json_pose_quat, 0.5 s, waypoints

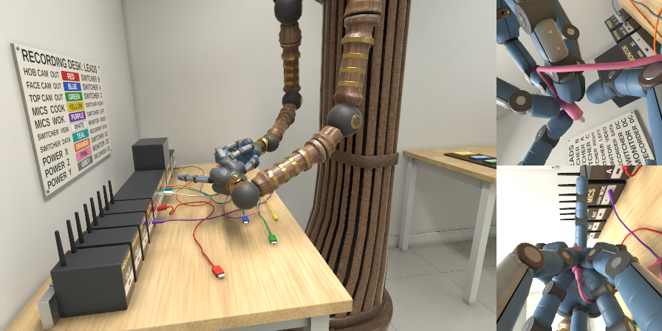R 479 18 170, 86 48 -14, -43 57 -70, 8, tips 0 -12 178, 10 0 181, 1 15 178, -18 -2 179. L 504 14 166, 1 -100 7, -14 -7 -99, 28, tips 0 24 163, 142 0 161, 0 -24 163, -143 0 161. Base. Camera 764 1042 436, -33 -91 -25, -94 35 -3
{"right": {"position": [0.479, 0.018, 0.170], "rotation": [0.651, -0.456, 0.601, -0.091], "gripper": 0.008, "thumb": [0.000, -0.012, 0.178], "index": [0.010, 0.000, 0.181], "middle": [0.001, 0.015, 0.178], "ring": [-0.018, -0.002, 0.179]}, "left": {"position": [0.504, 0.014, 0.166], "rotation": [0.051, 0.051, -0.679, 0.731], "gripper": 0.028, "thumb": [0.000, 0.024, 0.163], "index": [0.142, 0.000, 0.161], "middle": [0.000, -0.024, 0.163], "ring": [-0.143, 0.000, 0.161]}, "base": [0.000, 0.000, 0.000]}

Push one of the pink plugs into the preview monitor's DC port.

{"right": {"position": [0.482, 0.013, 0.155], "rotation": [0.650, -0.425, 0.625, -0.078], "gripper": 0.000, "thumb": [0.000, -0.007, 0.175], "index": [-0.005, 0.000, 0.172], "middle": [0.000, 0.005, 0.173], "ring": [-0.005, 0.000, 0.173]}, "left": {"position": [0.506, 0.062, 0.162], "rotation": [0.051, 0.063, -0.692, 0.718], "gripper": 0.033, "thumb": [0.000, 0.027, 0.163], "index": [0.146, 0.000, 0.158], "middle": [0.000, -0.026, 0.163], "ring": [-0.144, 0.000, 0.159]}}
